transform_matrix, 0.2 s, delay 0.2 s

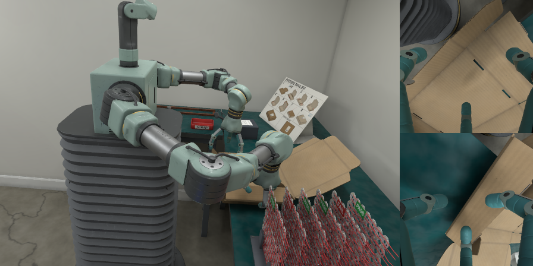R 501 -207 79, 0 29 -96, -1 96 29, 58, tips 0 -37 138, 32 19 139, -33 18 139. L 410 114 96, -12 5 -99, 24 97 2, 121, tips 0 69 147, 59 -34 147, -59 -34 147. Base. Camera 267 -1028 661, 2 91 -41, 100 1 7
right matrix: -1.000 -0.007 -0.002 0.501 -0.008 0.956 0.294 -0.207 0.000 0.294 -0.956 0.079; gripper: 0.058; thumb: 0.000 -0.037 0.138; index: 0.032 0.019 0.139; middle: -0.033 0.018 0.139
left matrix: -0.963 0.238 -0.123 0.410 0.234 0.971 0.048 0.114 0.131 0.018 -0.991 0.096; gripper: 0.121; thumb: 0.000 0.069 0.147; index: 0.059 -0.034 0.147; middle: -0.059 -0.034 0.147
base: 0.000 0.000 0.000

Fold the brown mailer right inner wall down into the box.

right matrix: -1.000 -0.007 -0.003 0.502 -0.008 0.956 0.295 -0.205 0.001 0.295 -0.956 0.075; gripper: 0.059; index: 0.033 0.019 0.139
left matrix: -0.978 0.095 -0.188 0.397 0.083 0.994 0.071 0.090 0.194 0.054 -0.980 0.045; thumb: 0.000 0.069 0.146; index: 0.060 -0.034 0.147; middle: -0.060 -0.035 0.147
